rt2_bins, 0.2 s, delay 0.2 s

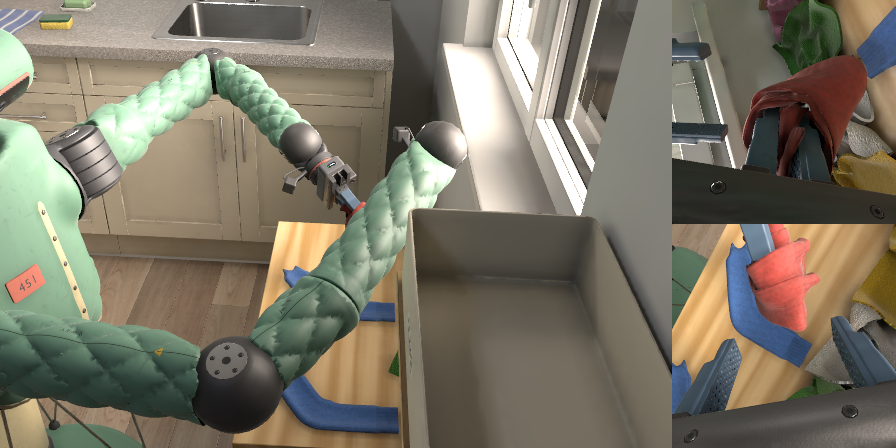R 693 305 234, -41 29 -87, 58 82 0, 75. L 633 346 184, 78 -47 -40, -19 44 -88, 10. Camera 897 -750 933, -23 79 -56, 96 29 3

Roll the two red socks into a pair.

0 126 129 129 126 126 131 82 129 127 126 106 138 140 232
